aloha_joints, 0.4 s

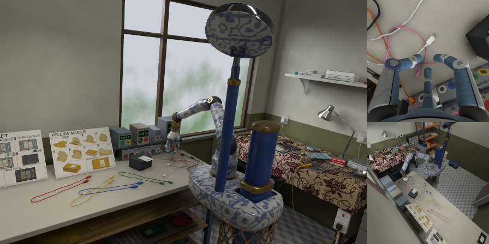R joints 31 55 40 83 -30 56 -19, 593 -25 97, -2 14 -99, 84 54 6, 29, tips 0 -23 146, 19 11 147, -19 11 146. Torso joints 529. Base. Camera -873 1087 818, 75 -61 -26, -61 -79 9
[0.545, 0.957, 0.703, 1.450, -0.517, 0.972, -0.338, 0.20, 0.000, -0.023, 0.146, 0.019, 0.011, 0.147, -0.019, 0.011, 0.146, 0.529, 0.000, 0.000, 0.000]

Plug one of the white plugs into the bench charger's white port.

[0.486, 0.936, 0.708, 1.549, -0.650, 0.933, -0.395, 0.20, 0.000, -0.023, 0.146, 0.019, 0.011, 0.147, -0.019, 0.011, 0.147, 0.530, 0.000, 0.000, 0.000]
